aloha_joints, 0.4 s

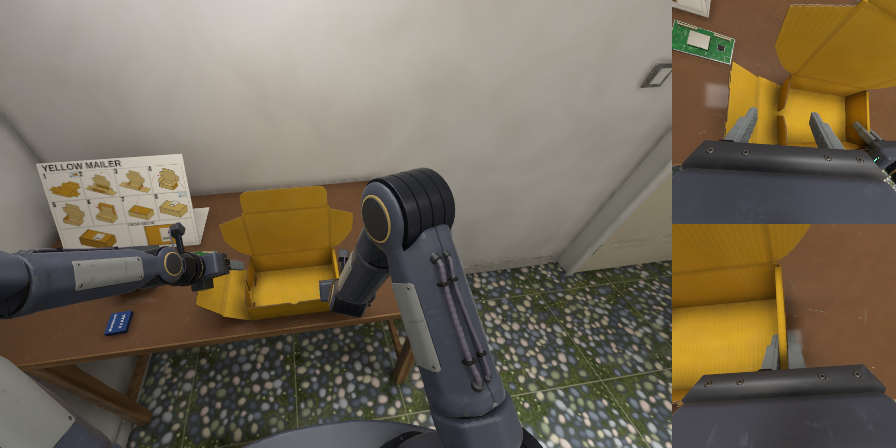R joints -29 58 -16 116 34 -32 -19, 525 -80 49, 67 0 -74, 0 -100 0, 9. L joints 16 28 10 113 -16 7 4, 529 208 157, 53 -26 -81, -3 -96 29, 75. Torso joints 569. Base. Camera 53 -10 766, 70 -10 -71, -13 -99 0
[0.281, 0.486, 0.180, 1.980, -0.277, 0.129, 0.071, 0.68, -0.502, 1.009, -0.278, 2.019, 0.593, -0.554, -0.325, 0.09, 0.569, 0.000, 0.000, 0.000]

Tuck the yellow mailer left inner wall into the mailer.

[0.298, 0.456, -0.073, 2.036, -0.408, -0.143, -0.056, 0.72, -0.501, 1.014, -0.278, 2.017, 0.593, -0.557, -0.323, 0.08, 0.569, 0.000, 0.000, 0.000]
